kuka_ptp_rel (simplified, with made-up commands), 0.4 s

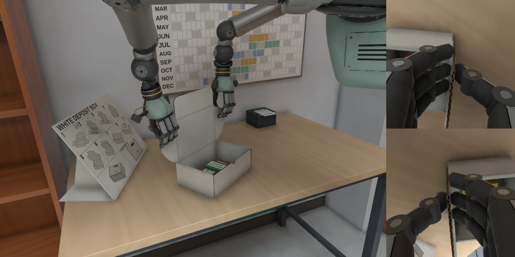R joints 98 32 -117 87 -61 14 -33, 573 -168 186, -4 15 -99, -100 1 4, 0, tips 0 -9 145, 23 6 147, 0 6 146, -23 6 147. L joints 98 30 -117 86 -59 15 -32, 576 150 186, -4 -17 -98, 100 -2 -4, 0, tips 0 10 144, 23 -6 147, 0 -6 146, -23 -6 147. Torso joints 856. Base. Camera -8 697 511, 61 -71 -35, -77 -63 -6

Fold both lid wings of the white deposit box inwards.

R: PTP_REL {A1 -0.35, A2 2.18, A3 1.26, A4 4.02, A5 0.01, A6 -2.56, A7 14.81}
L: PTP_REL {A1 -1.10, A2 2.41, A3 2.60, A4 4.07, A5 -1.11, A6 -3.41, A7 15.64}
